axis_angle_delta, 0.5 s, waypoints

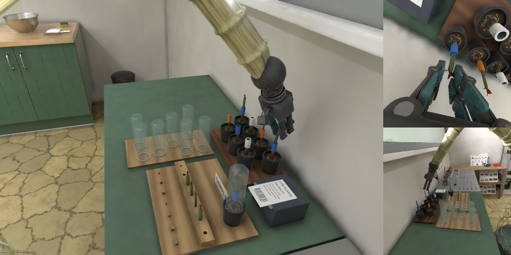R 855 -562 185, 43 -17 -88, 37 93 0, 19. Base. Camera 133 -760 644, 66 51 -55, 62 -79 1

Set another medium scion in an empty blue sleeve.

position: 0.1 0.1 -0.1; gripper: 1.8
base: 0.0 0.0 0.0
